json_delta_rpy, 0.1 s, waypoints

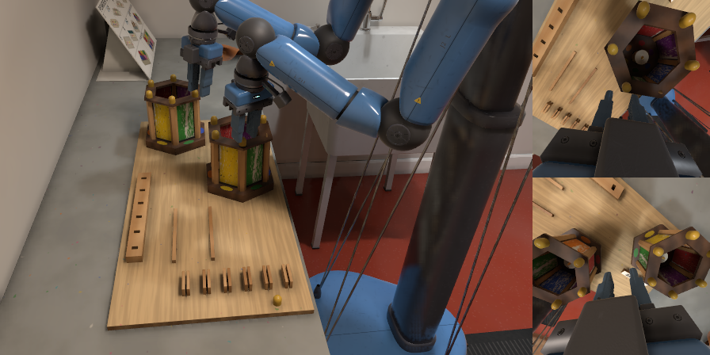R 526 -216 221, 10 0 -99, 70 -71 7, 30. L 429 -19 204, 7 -12 -99, -86 -51 0, 29. Base. Camera 521 884 726, -13 -81 -58, -99 13 4

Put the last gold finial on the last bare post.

{"right": {"position": {"x": -0.1, "y": 0.7, "z": 0.2}}, "left": {"position": {"x": -8.0, "y": 71.7, "z": -28.9}, "rotation": {"roll": 0.0, "pitch": -0.1, "yaw": 0.0}}, "base": {"forward": 0.6, "left": -0.6, "turn_left": 0.0}}
